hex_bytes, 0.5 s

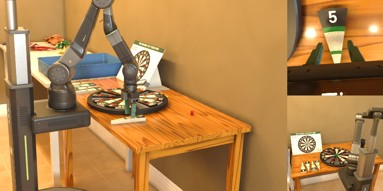R -55 658 1965, 0 100 0, 48 0 -88, 55. Base. Camera 700, 1 28 96, 100 -2 0

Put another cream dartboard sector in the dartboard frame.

8038048B9800800800809800800800
